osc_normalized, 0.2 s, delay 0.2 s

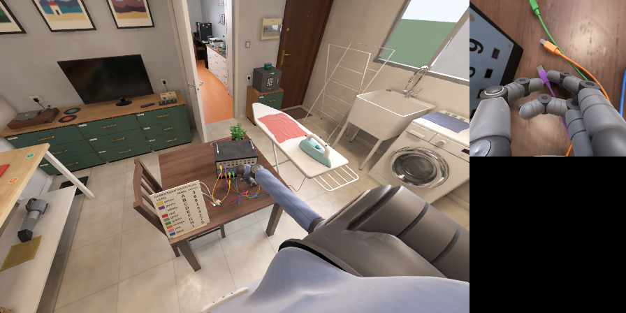R 690 -560 763, 13 -45 -89, -97 11 -20, 0, tips 0 -19 166, 15 7 175, -15 -25 119. Base. Camera 124 -52 1737, 61 -39 -69, -54 -84 0

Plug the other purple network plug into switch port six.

[0.000, -0.001, 0.002, 0.000, 0.000, 0.000, 1.00, 0.000, -0.031, -0.001, 0.000, 0.000, 0.000, 0.000, 0.000, 0.000, 0.000, 0.000, 0.000]
